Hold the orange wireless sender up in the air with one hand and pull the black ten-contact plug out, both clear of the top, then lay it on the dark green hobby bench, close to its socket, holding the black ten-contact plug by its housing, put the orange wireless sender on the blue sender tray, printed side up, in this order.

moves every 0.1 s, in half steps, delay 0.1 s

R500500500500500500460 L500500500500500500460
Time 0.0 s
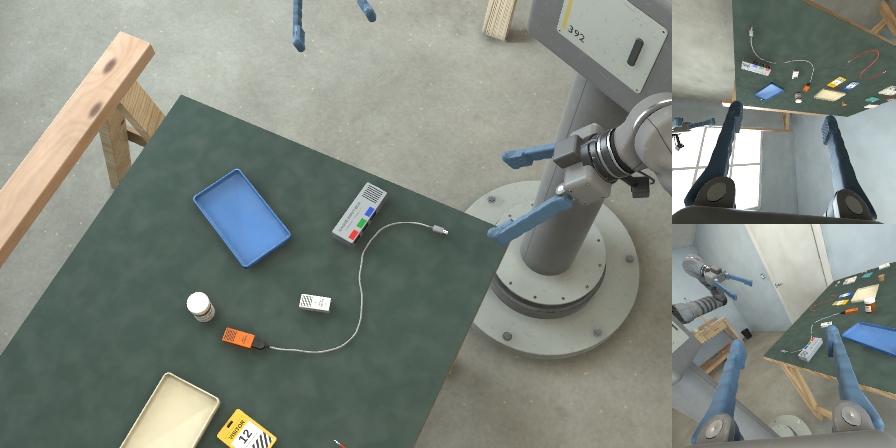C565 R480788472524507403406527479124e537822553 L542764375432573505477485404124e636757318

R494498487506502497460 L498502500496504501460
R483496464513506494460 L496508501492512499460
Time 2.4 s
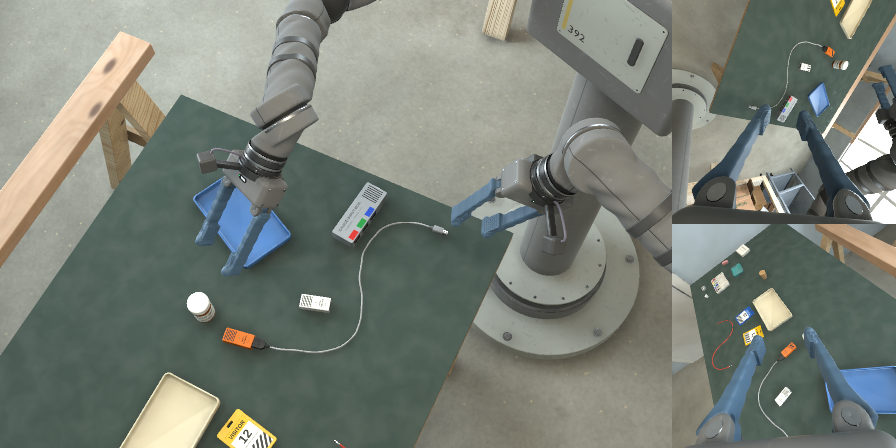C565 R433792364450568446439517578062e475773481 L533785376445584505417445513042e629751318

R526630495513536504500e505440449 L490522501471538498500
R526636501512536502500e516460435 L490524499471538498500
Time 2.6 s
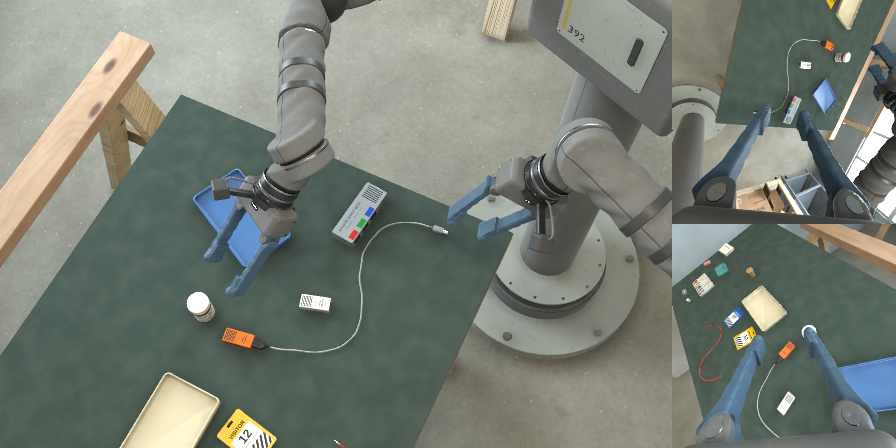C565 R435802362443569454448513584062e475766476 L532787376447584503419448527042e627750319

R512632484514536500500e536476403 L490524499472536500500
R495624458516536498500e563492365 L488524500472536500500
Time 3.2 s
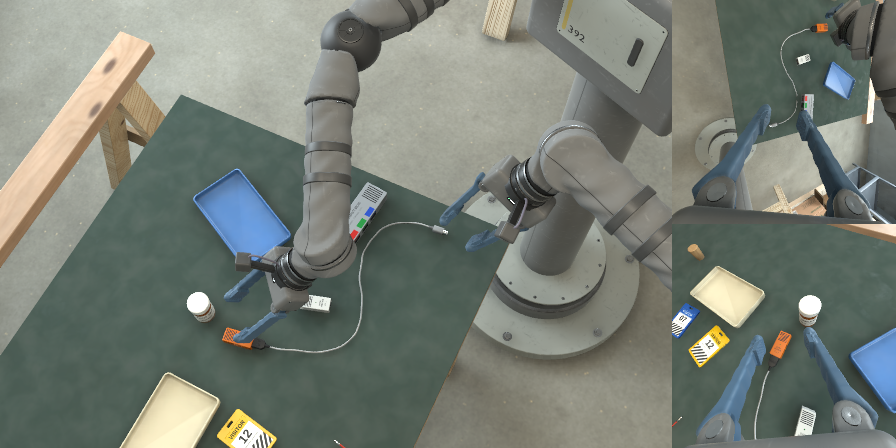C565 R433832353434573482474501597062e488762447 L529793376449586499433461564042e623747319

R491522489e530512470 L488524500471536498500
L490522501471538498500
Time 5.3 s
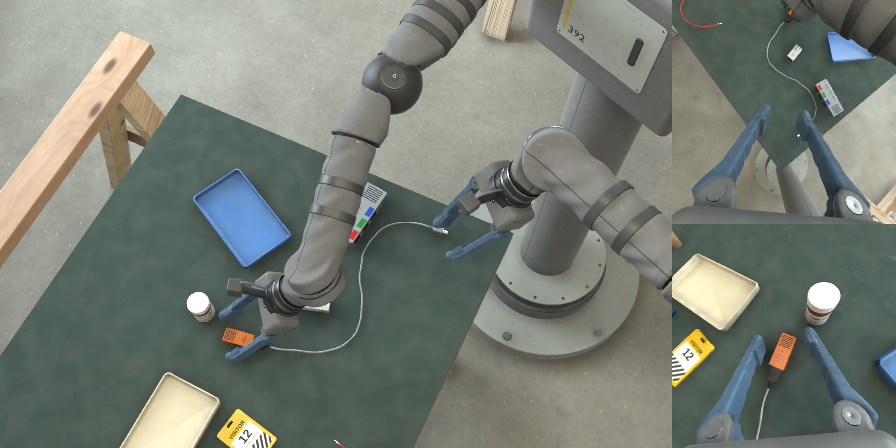C565 R428845350434573485478500597062e504771433 L525801376448585491469491595042e616742321

hold
R500500500500500500460
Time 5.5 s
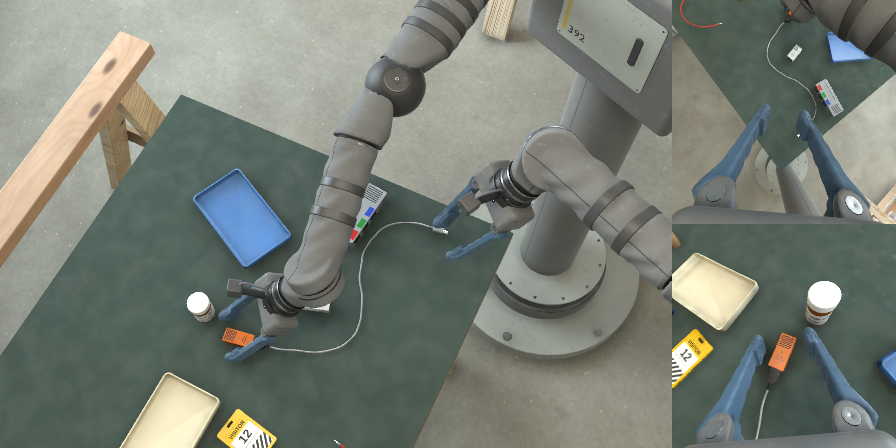C565 R428845350434573485478500598062e506772432 L525801376448585491469491595042e616742321

R500500500500500500460
R500500500500500500460
hold
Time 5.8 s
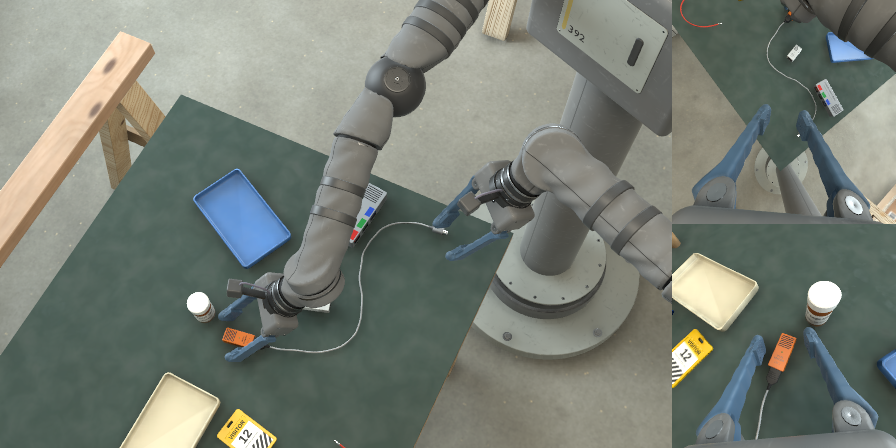C565 R428845350434573485478500598062e506772432 L525801376448585491469491595042e616742321

R500500500500500500460
R500500500500500500466
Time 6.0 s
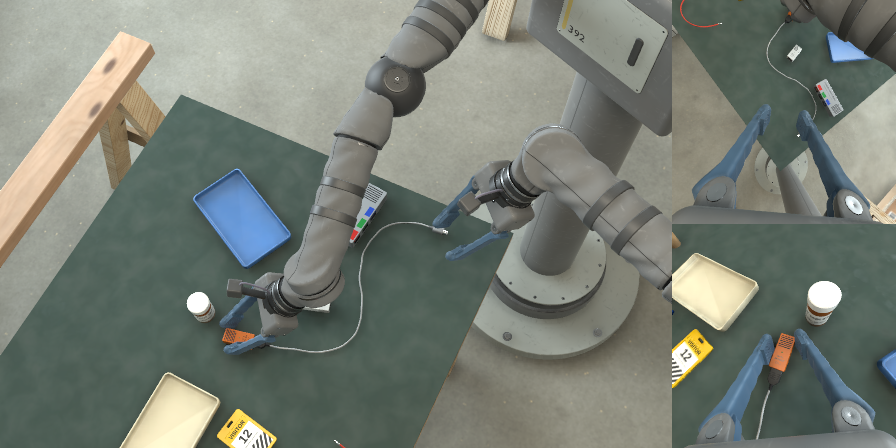C565 R428845350434573485478500598025e506772432 L525801376448585491469491595042e616742321

hold
hold
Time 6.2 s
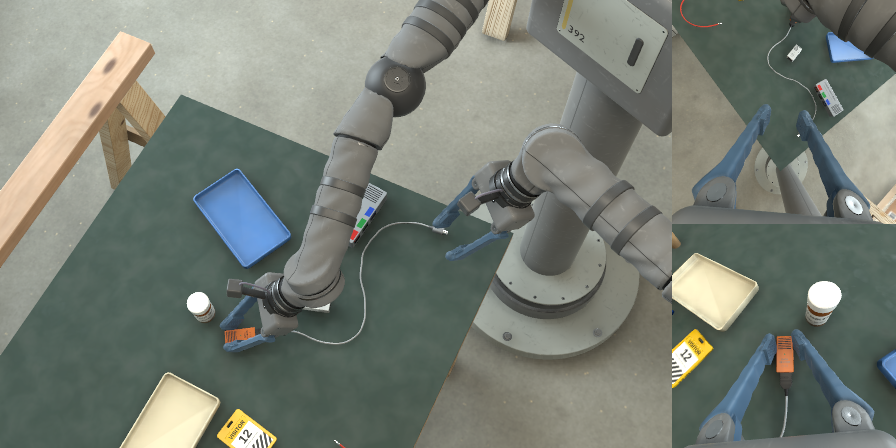C565 R428845350434573485478500598025e506772432 L525801376448585491469491595042e616742321

hold
hold
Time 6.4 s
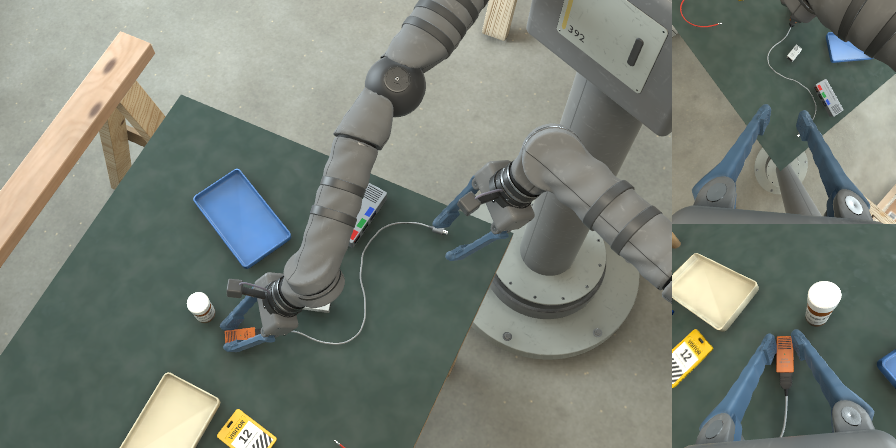C565 R428845350434573485478500598024e506772432 L525801376448585491469491595042e616742321

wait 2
R502476502500498498500 L478502503
R505452507503498494500 L452502504500500502500
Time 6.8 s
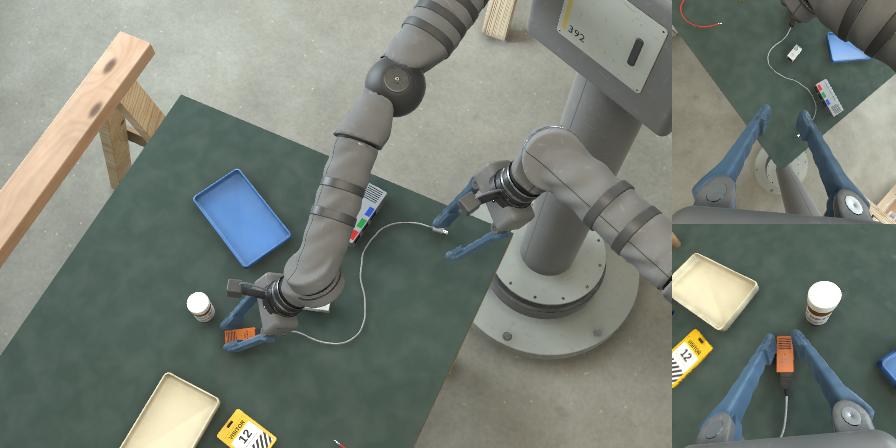C565 R428845350434573485478500598024e506772432 L525801376448585491469491595042e616742321

R511432525510498483500 L420504508499500504500
R521432540516498470500 L401504511499500506500
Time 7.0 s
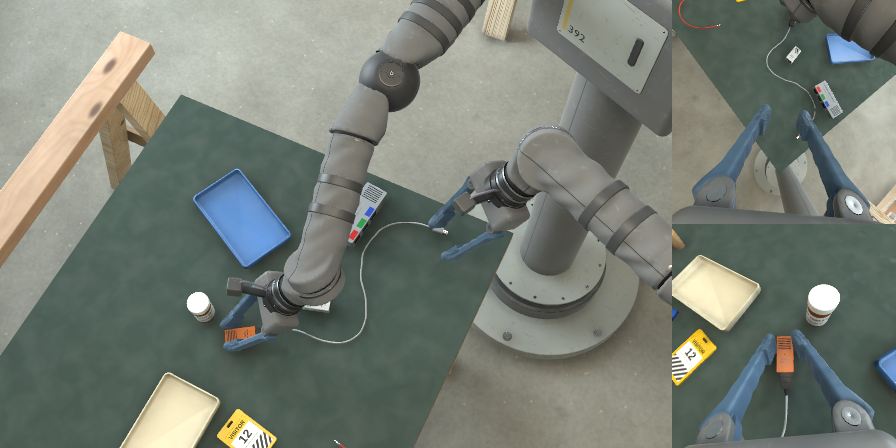C565 R428842351434574485477500597024e502769434 L522801376448585491469490594042e614742322

R534440558519498461500 L387506513499500508500
R544454571521496457500 L381506514499500508500
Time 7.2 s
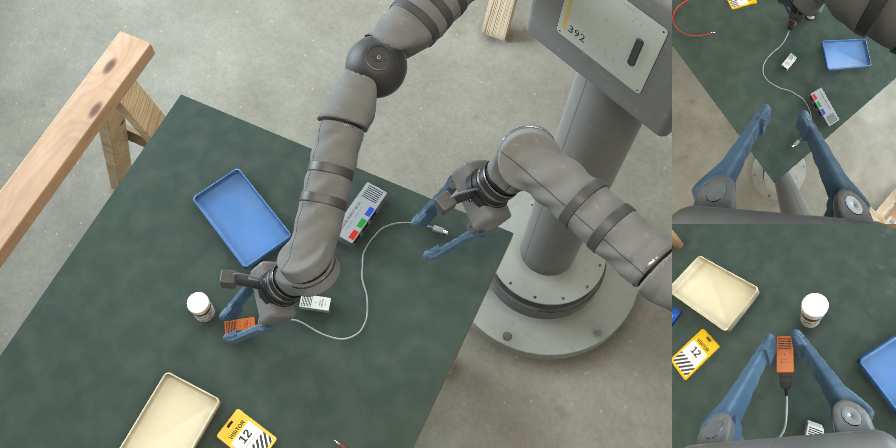C565 R430836353439579487476497597024e497763437 L514802377447584491469490595042e608743324

R551468580522496455500 L381508512499500508500
R551480584522496455500 L381508512497500510500
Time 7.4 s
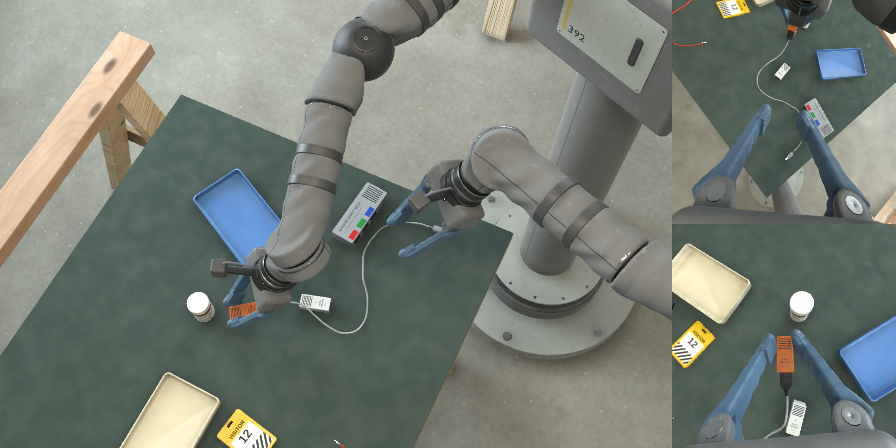C565 R433832359449586492475495597024e492757442 L504802378445583491469490595042e600744327

R547488579521498461500 L382512509497500510500
R539492567518498465500 L382516509497500510500e430534548
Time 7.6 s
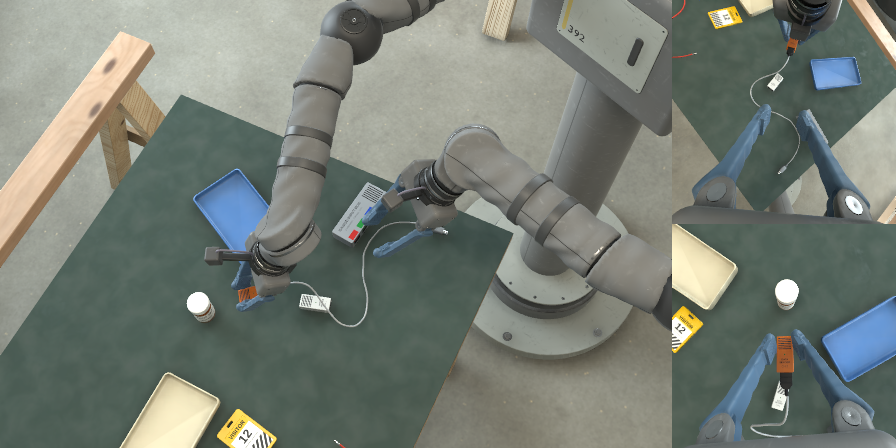C565 R437830366460592496473492596024e488754446 L493803379444582491469490595042e593745331

R530494546513498476500 L384524507499500510500
R520496530508500483500 L388532507499500510500
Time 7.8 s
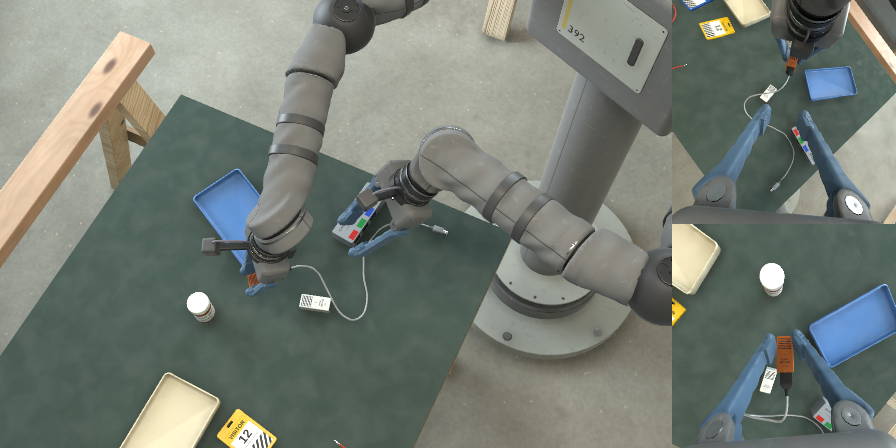C565 R441829372470595501471490595024e486751449 L483804380442581490469490595042e587747335

R510498515 L404536503
L423538500499500508500
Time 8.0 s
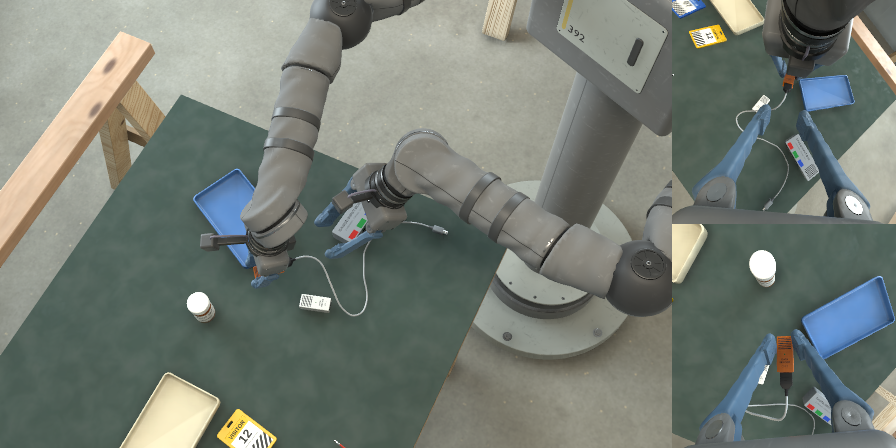C565 R443829375475597504470489595024e485751451 L473807380440579490470489595042e581751339

L449532497
L469524496499500504500
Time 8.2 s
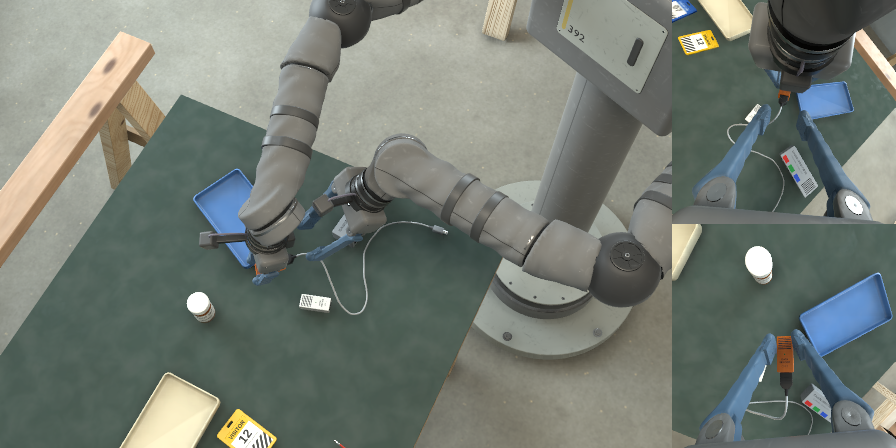C565 R443828376477597505470489595024e485750451 L466810381439578490470489595042e577754343

L486512498
L494506501
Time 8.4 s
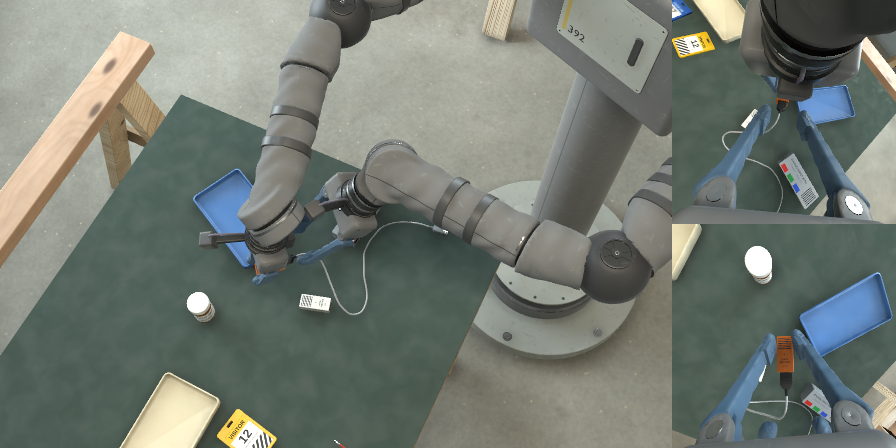C565 R443828376477597505470488595024e485750451 L463813380438578490470488595042e575756345

hold
hold
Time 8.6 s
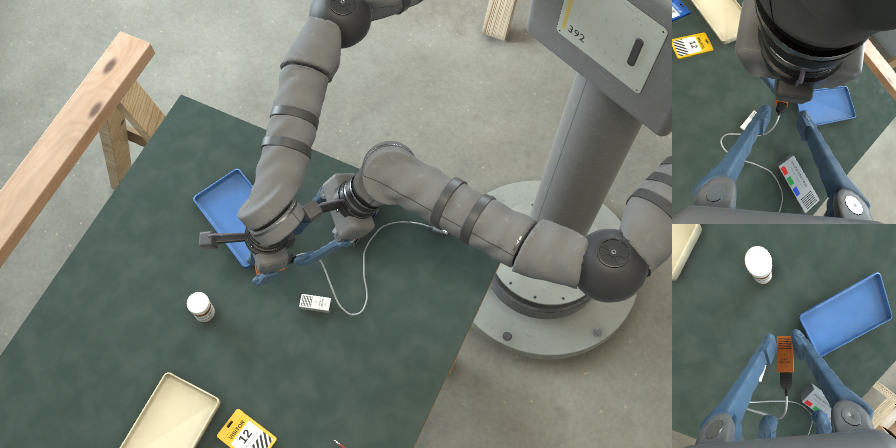C565 R443828376477597505470488595024e485750451 L462813380438577490470489595042e575756345

hold
L493510495504506503500
L485522490509510505500
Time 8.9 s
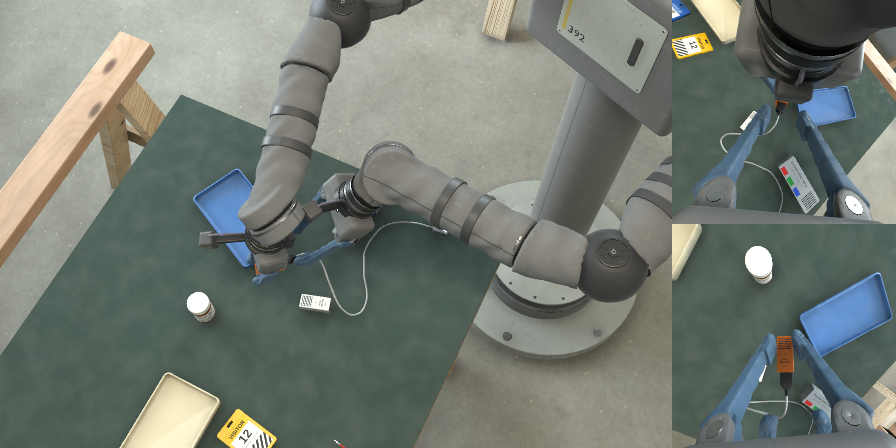C565 R443828376477597505470489595024e485750451 L462813380437577489470489595042e575756345

L476534485511514507500
L470538488509514507500
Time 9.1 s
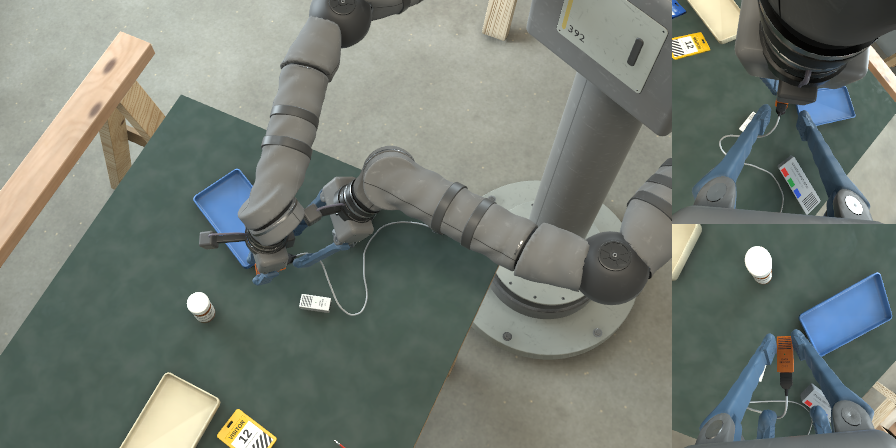C565 R443828376477597504470489595024e485750451 L461815380436577493473486595042e576758345

L473536491
L477528495
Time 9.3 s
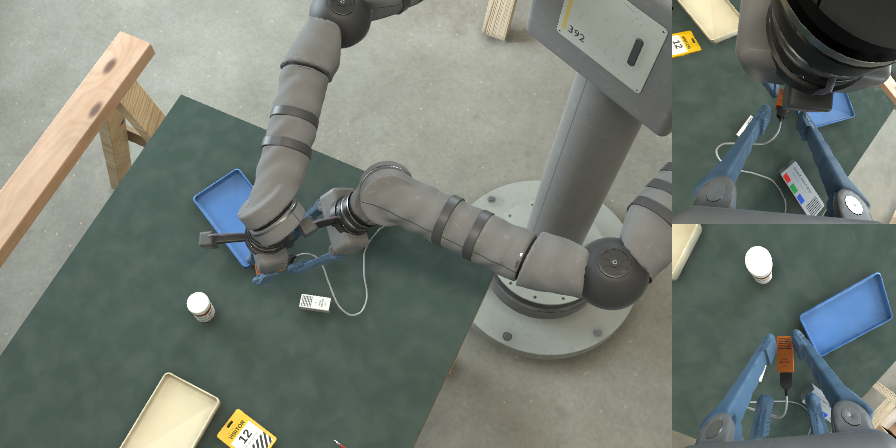C565 R443828376477597504470489595024e485750451 L459818378435576498477483596042e577762345

L486516498
hold
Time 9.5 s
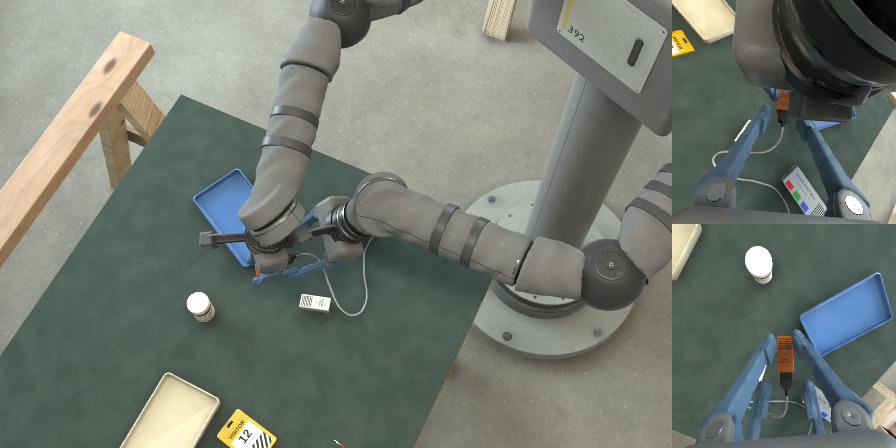C565 R443828376477597505470488595024e485750451 L456821378434575500479482596042e576765346

hold
L500500500502500500460
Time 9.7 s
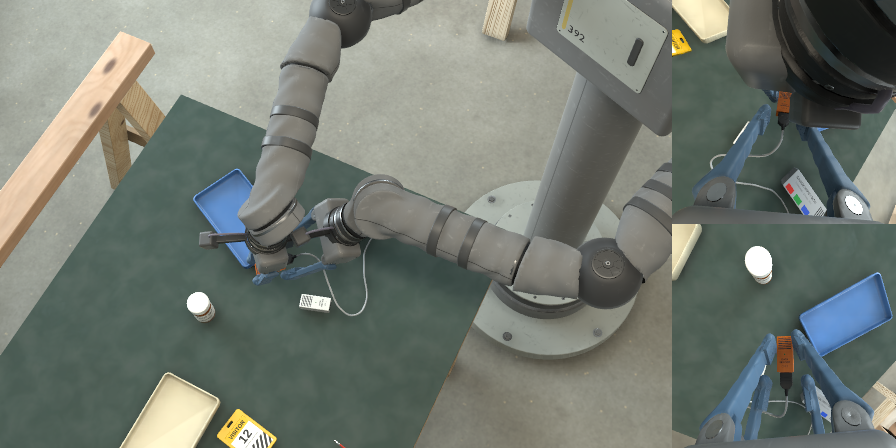C565 R443828376477597505470489595024e485750451 L456822378434575500479482596042e576765346

L500500500502500500460
L500500500500500500460
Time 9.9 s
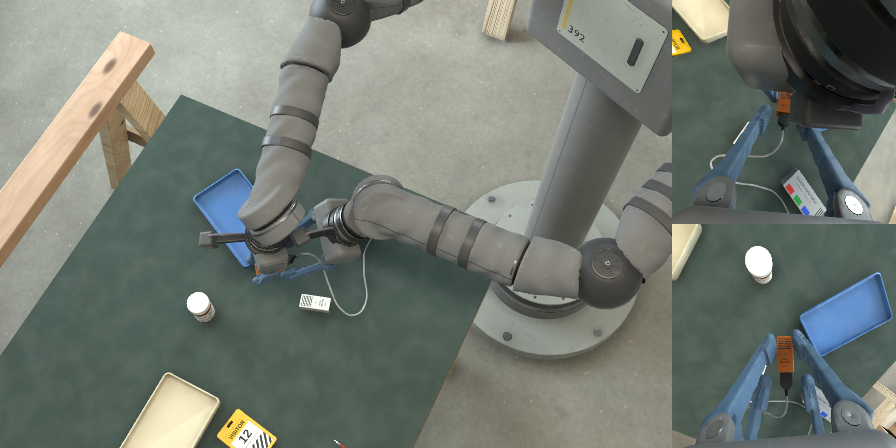C565 R443828376477597505470489595024e485750451 L456822378434575500479482596042e576765346

L500500500500500500467
hold
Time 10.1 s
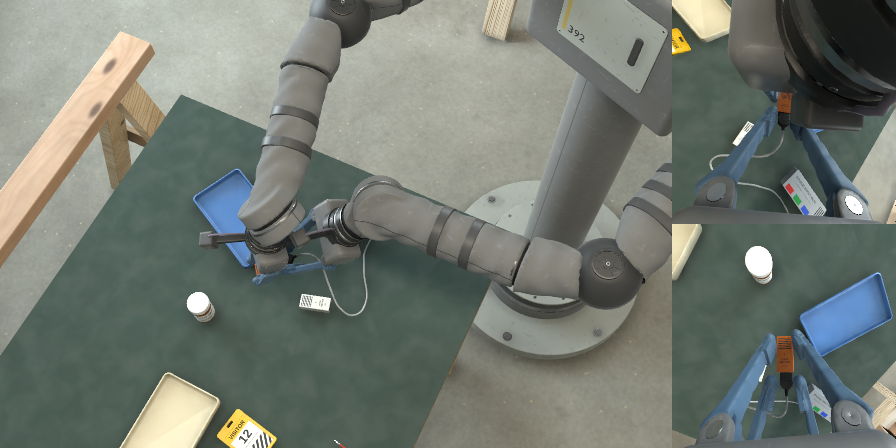C565 R443828376477597505470489595024e485750451 L456822378434575500479481596017e576765346

hold
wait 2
L504498499
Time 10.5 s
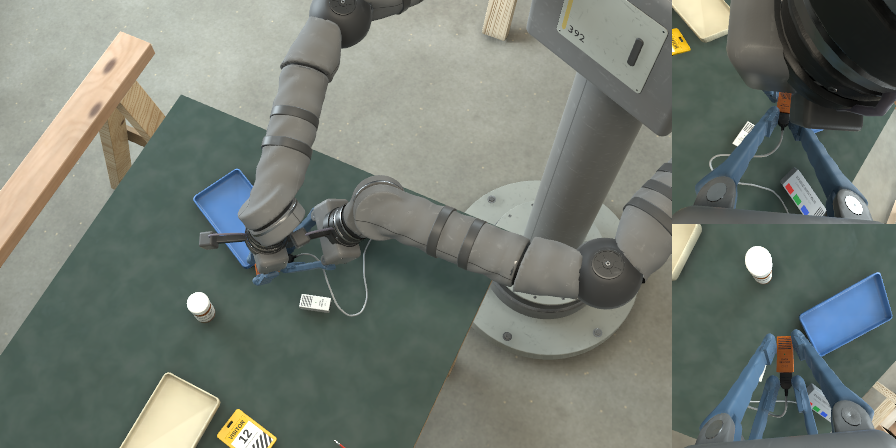C565 R443828376477597505470488595024e485750451 L456822378434575500479481596016e576765346

L506496501
L510494501
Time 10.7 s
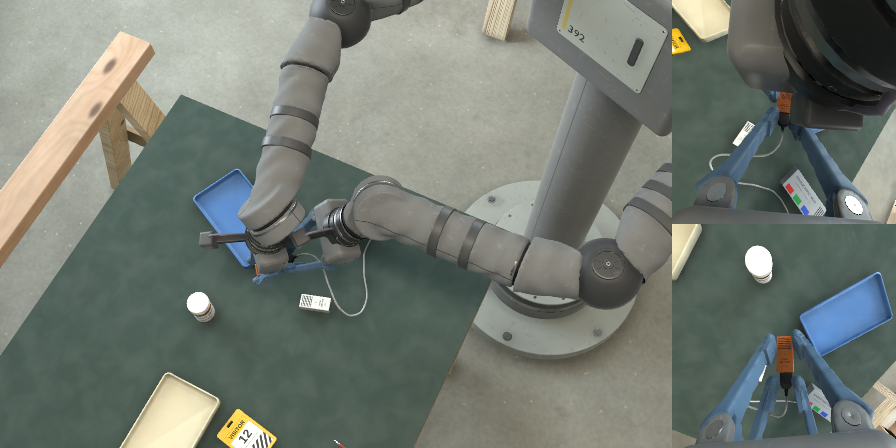C565 R444828376477597505470489595024e485750451 L456822378434575500479481596016e576765346

L512492502
L516488502
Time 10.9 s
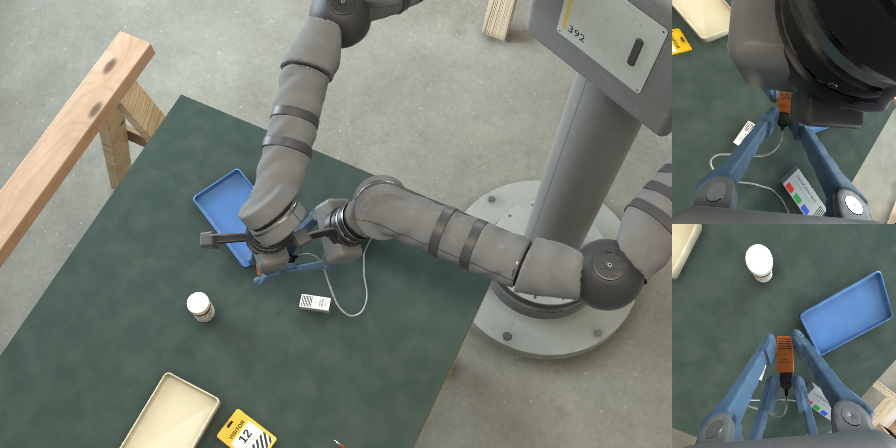C565 R444828376477597505470489595024e485750451 L456822378434575500479481596016e576765346

L521486503
L525486505
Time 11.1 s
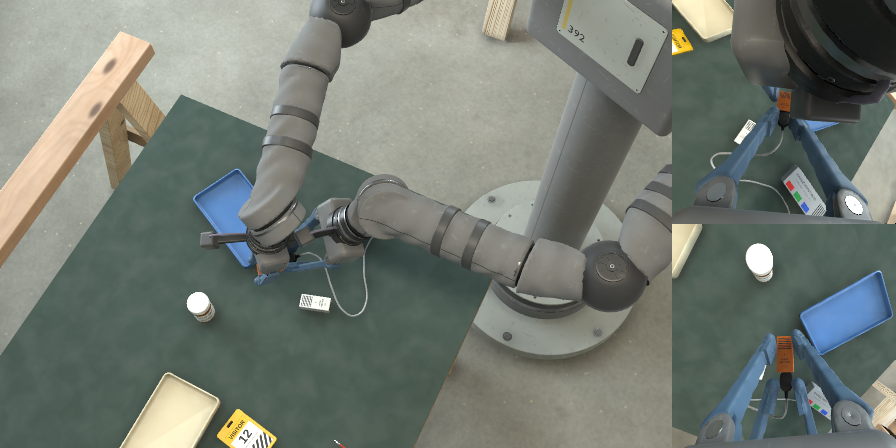C565 R444828376477597505470489595024e485750451 L458821378434575500479481596016e577765345

L525488503
L518490502
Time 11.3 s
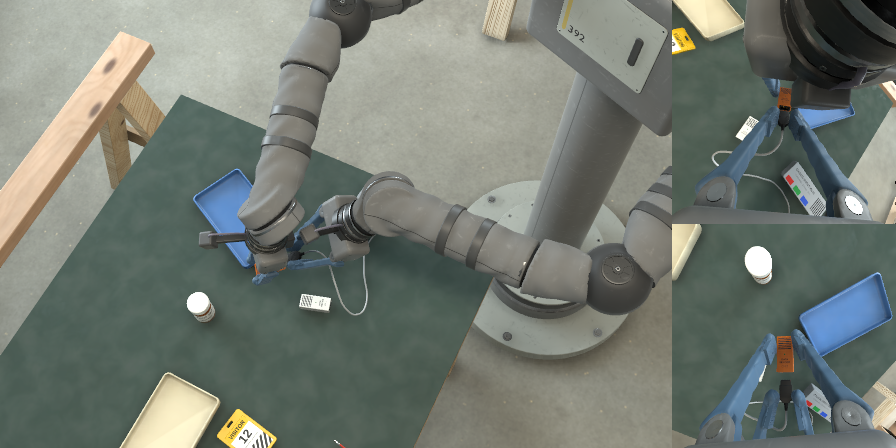C565 R443828376477597504470489595024e485750451 L460819378434575500479481596016e578764343

L514492502
L508496501
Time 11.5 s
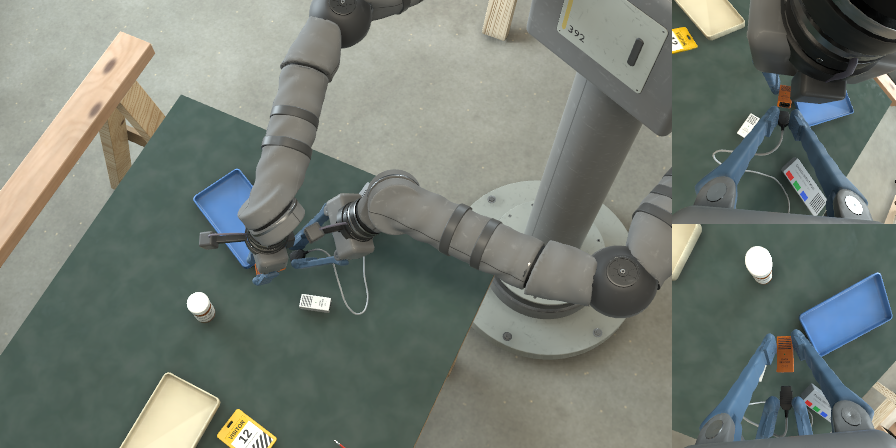C565 R443828376477597504470489595024e485750451 L461818378434575500479481596016e579763342

hold
hold
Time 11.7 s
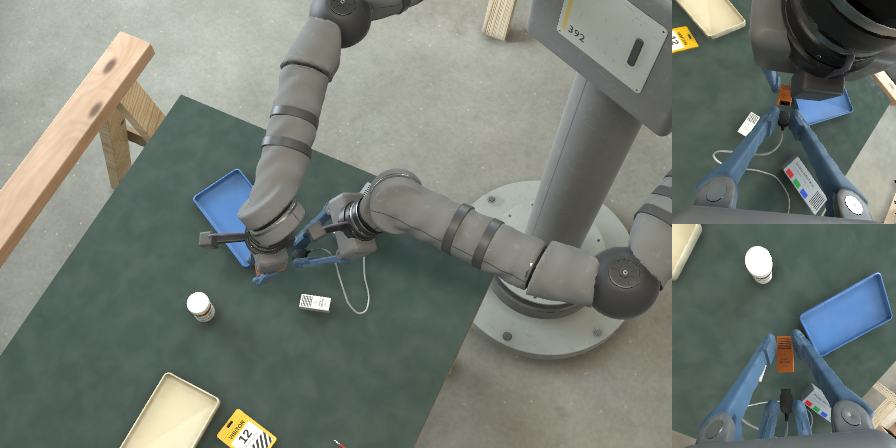C565 R443828376477597504470489595024e485750451 L462818378434575500479481596016e580763342

hold
R494498515497500506500 L484520498494504501500
R488494530492498515500 L467544498488510502500e479528525
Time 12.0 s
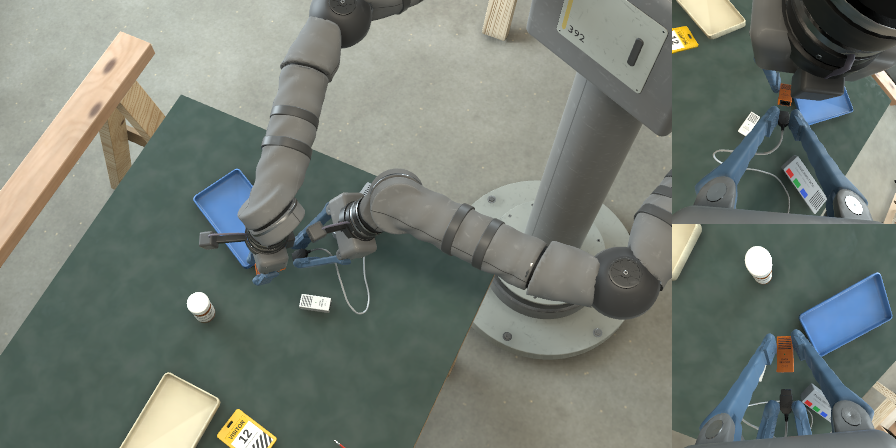C565 R443828376477597504470489595024e485750451 L462818378434575500479481596016e580763342

R479490551485498526500 L447576497480516503500
R476488564480498531500 L437596498476520503500e457542556
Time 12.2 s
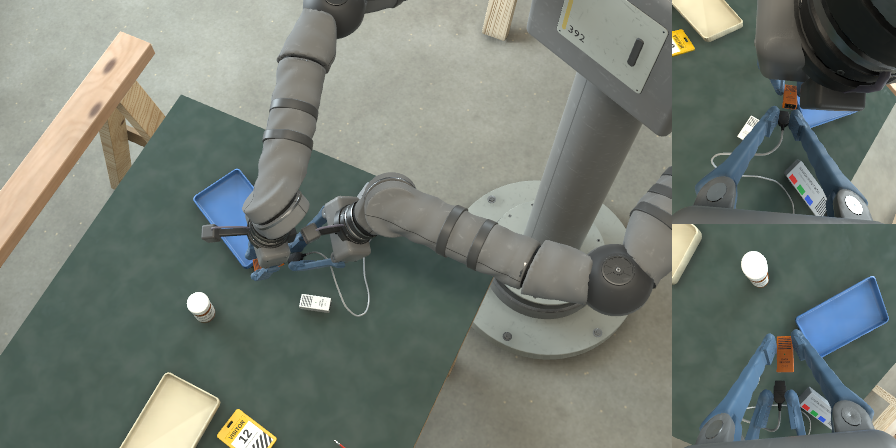C565 R442828379471596502470489595024e482749455 L459822378434575500482485597016e578764343

R475486570478500535500 L443602495474520505500e457534556
R479486573476498533500 L455598492476516505500
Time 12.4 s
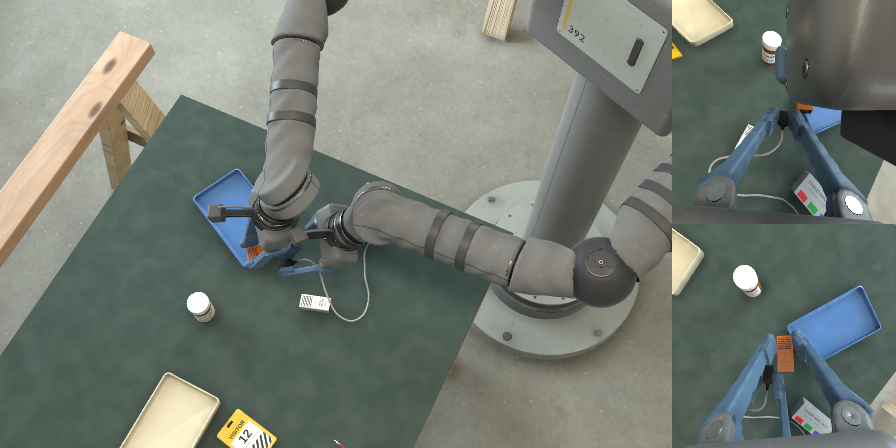C565 R439827385462592496471492595024e477748465 L453831378433574499489492599016e575768348

R475488574477498537500 L473578497486512504500
R475494572478498535500 L486556500
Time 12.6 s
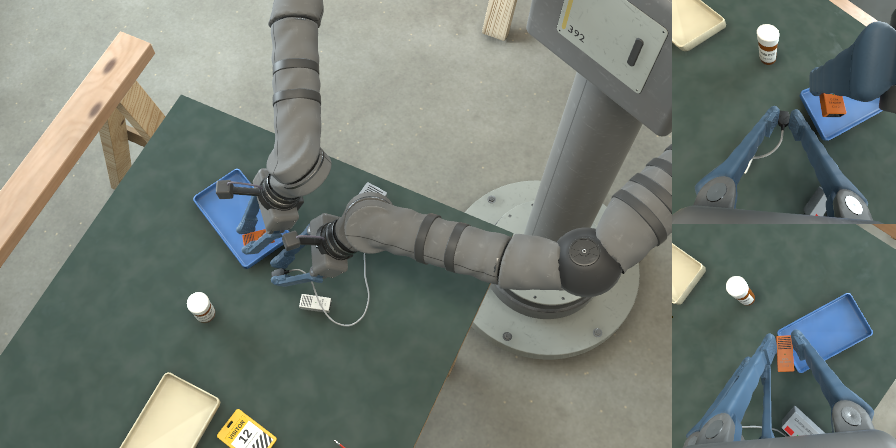C565 R437825391452587489471496596024e474746475 L450839377432574497494498600016e571771353

R479504557482500531500 L494532499
R485512540485500524500
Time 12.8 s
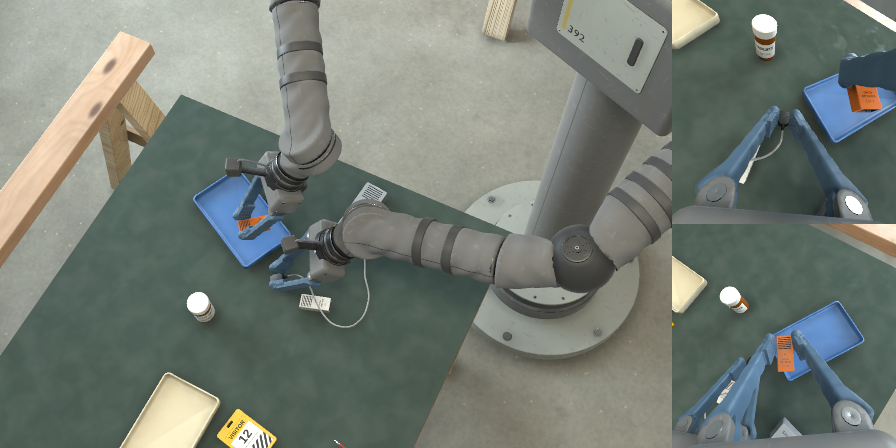C565 R435825397443580484471499596024e471746485 L449844377432573497496499600016e570774355

R493514523490500515500 L500504500498500500500
R497510510495500509500 L500500500
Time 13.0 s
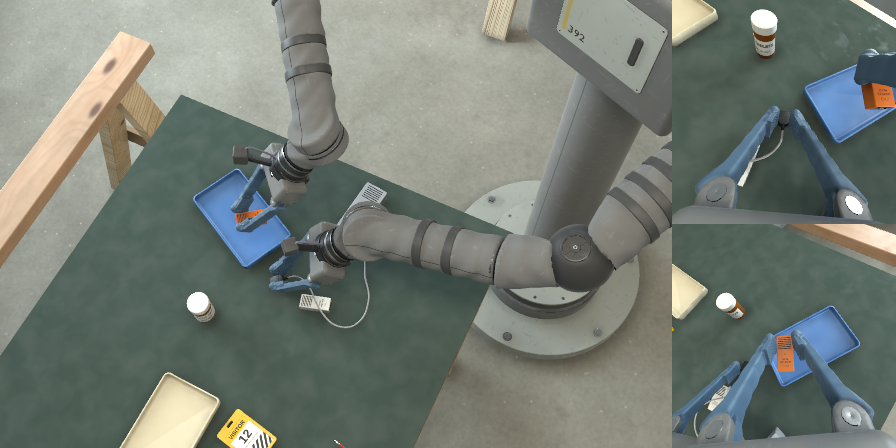C565 R434826400437575480471501596024e471748491 L448845377432573497496499600016e570775356

hold
hold
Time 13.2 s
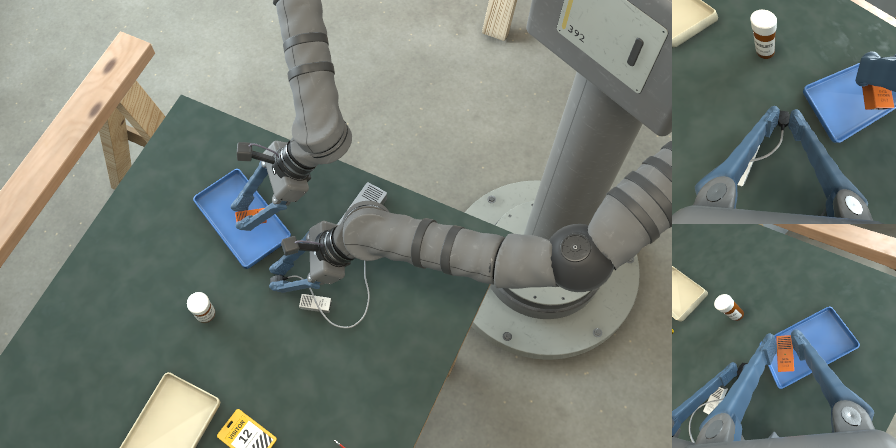C565 R434827401436574479471502596024e470749493 L449845378432573497496500600016e570775356

R500500500
hold
L500500500500500500519
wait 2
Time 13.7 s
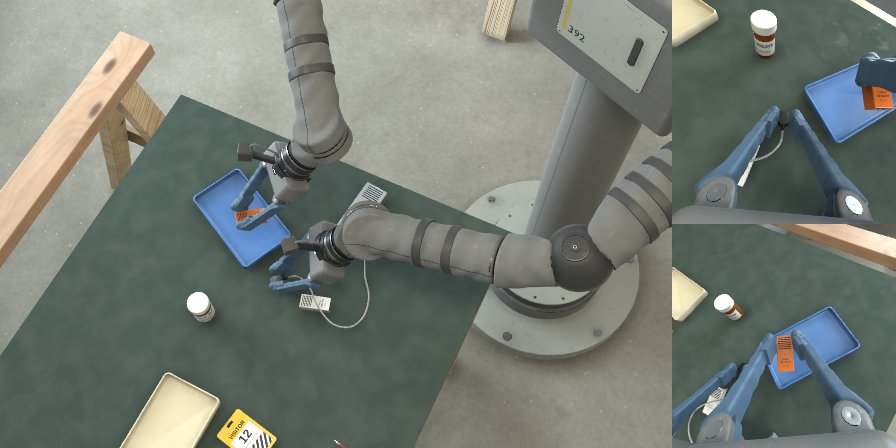C565 R434827401436574479471502596024e470749492 L449845377432573497496500600016e570775356

hold
hold
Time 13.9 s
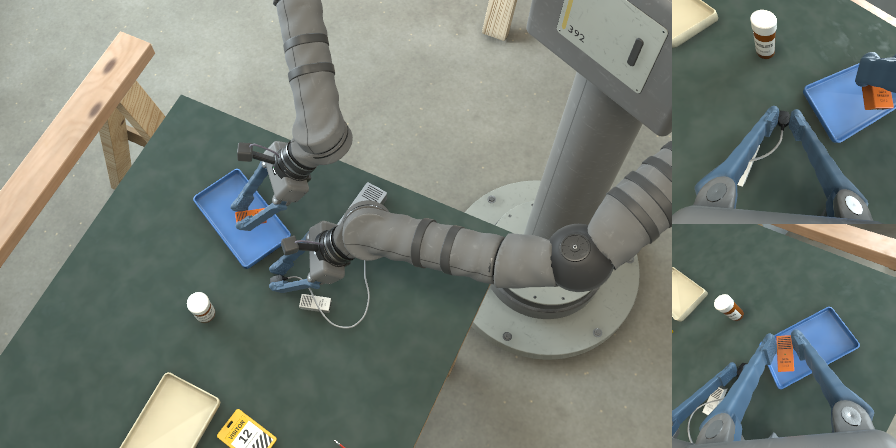C565 R434827401436574479471502596024e470749492 L449845378432573497496500600025e570775356

hold
L504488499
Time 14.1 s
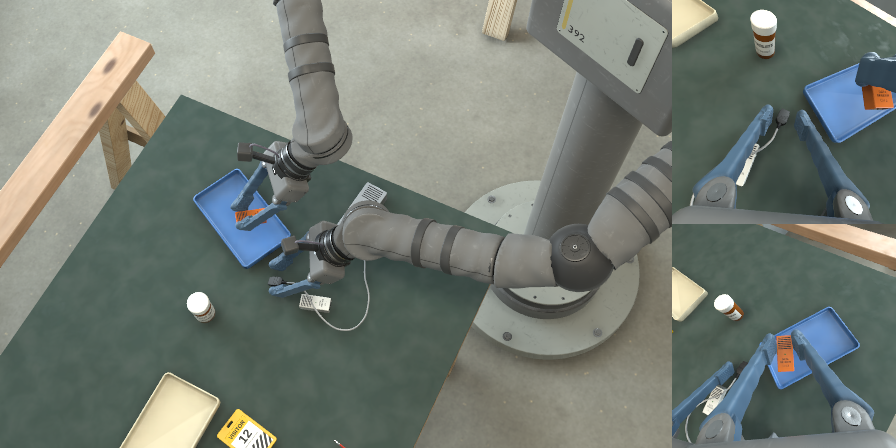C565 R434827401436574479471502596024e470749492 L449845378432573497496500600035e570775356

L512468498
L525442493500500500540
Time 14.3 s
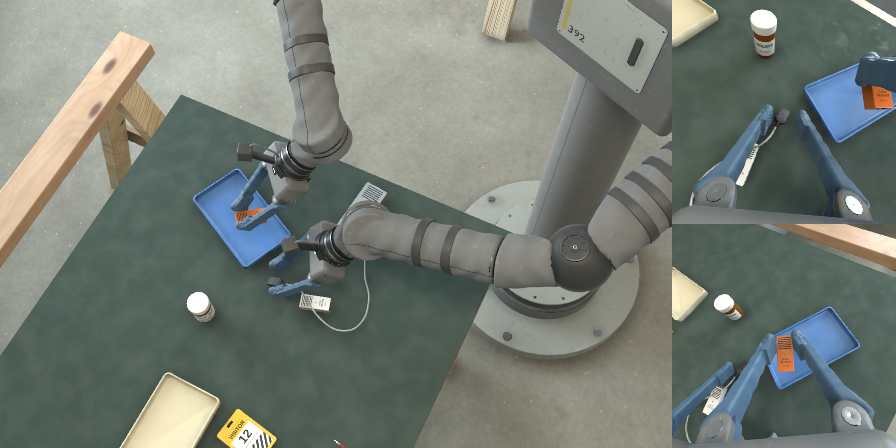C565 R434827401436574479471502596024e470749492 L449845378432573497496500600035e570774356

L542422484500500500540
L557412472500500500540
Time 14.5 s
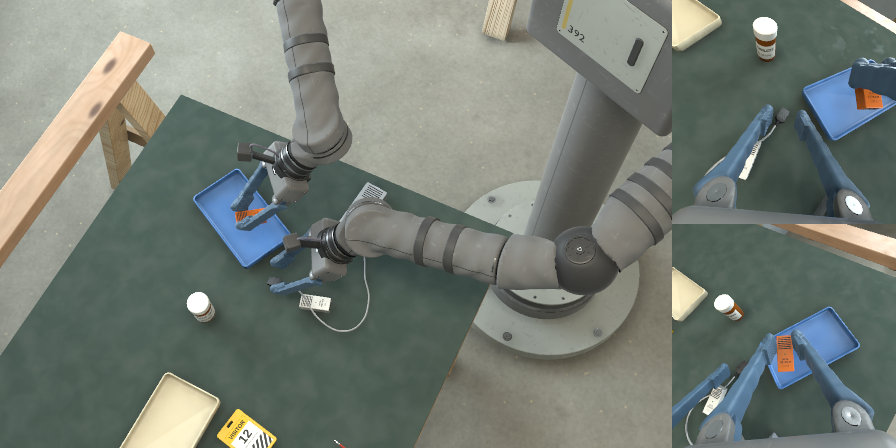C565 R434827401436574479471502596024e470749492 L450840377432573497496500600035e571772353

L568412465502500500540
L570422463502500498540
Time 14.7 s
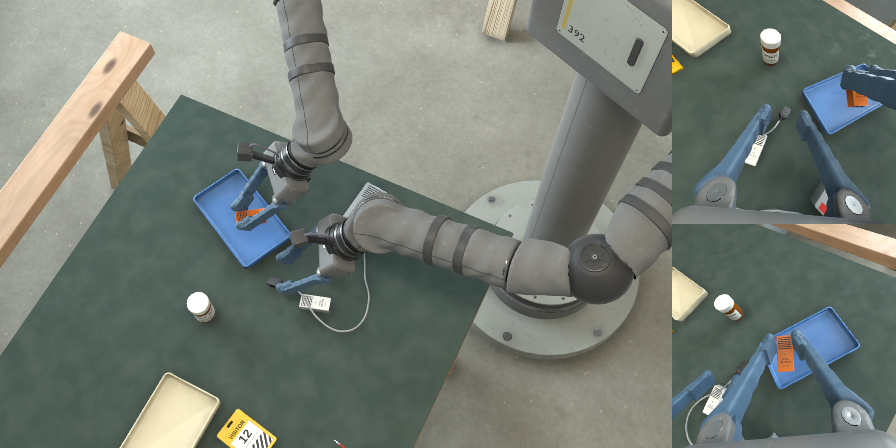C565 R434827401436574479471502596024e470749492 L455833375431573496495500600051e575767347

L562436468502500498540
L545456476500502498540
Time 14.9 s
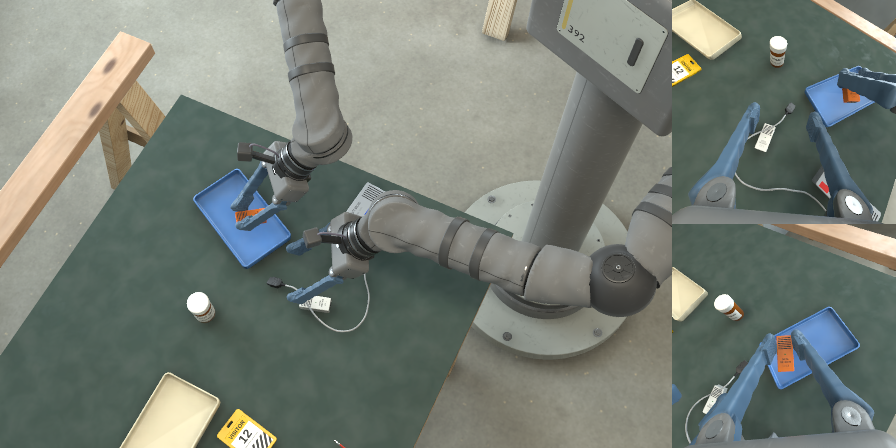C565 R434827401436574479471502596024e470749492 L461825372431573497495500600075e580761341

L524478487500502500540
L509492495500500500540
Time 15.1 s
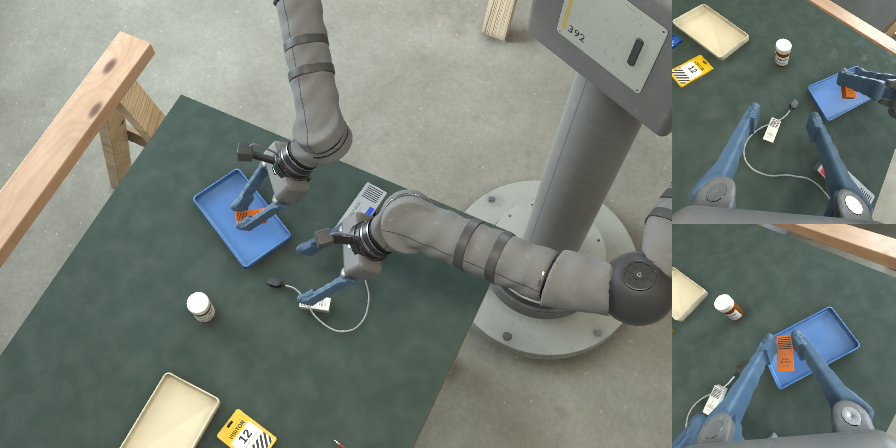C565 R434827401436574479471502596024e470749492 L465821370432573497495500600078e584758337

L502498500500500500525
hold
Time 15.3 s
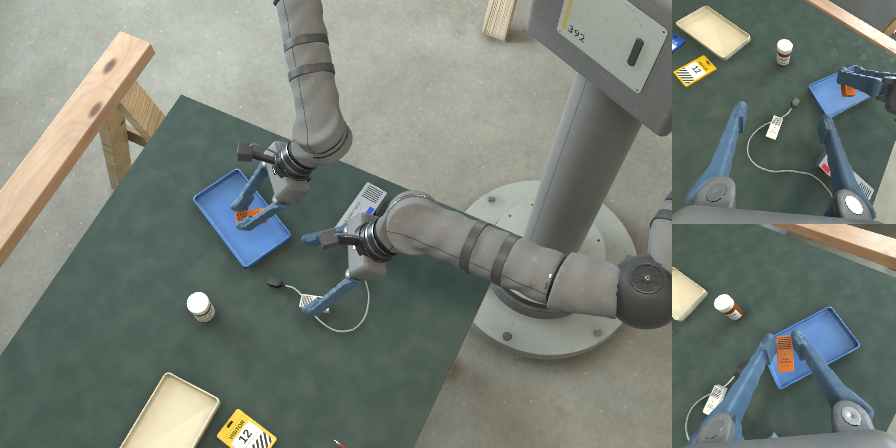C565 R434827401436574479471502596024e470749492 L467820369431573497496500600115e586757336

hold
hold
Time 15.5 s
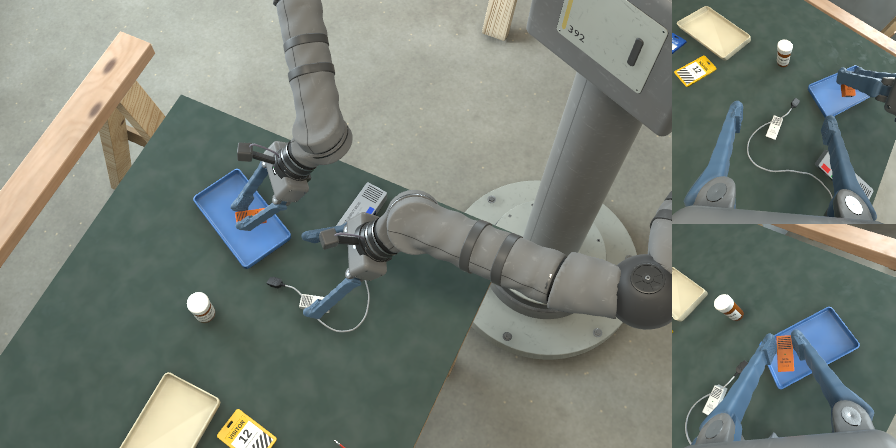C565 R434827401436574479471502596024e470749492 L467820369431573497496500600124e586757336

hold
R500518500503502496500
R500536500507502489500
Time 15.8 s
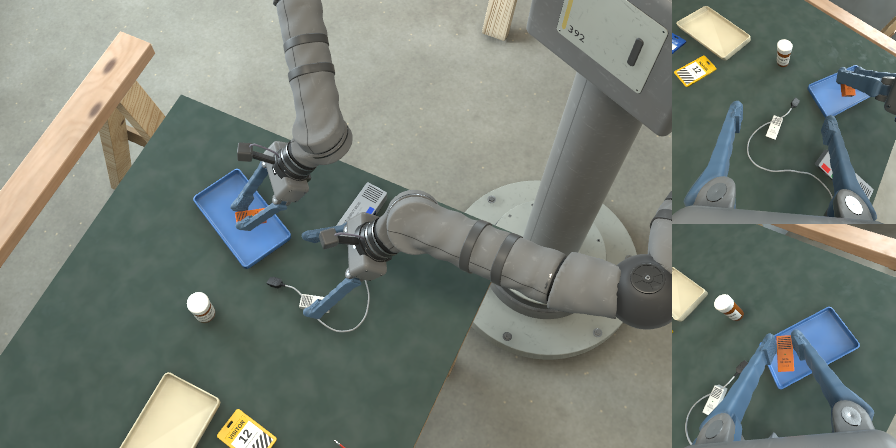C565 R434827401436574479471502596024e470749492 L467820369432573497496500600124e586757336

R500558500510504483500
R500568500511504478500
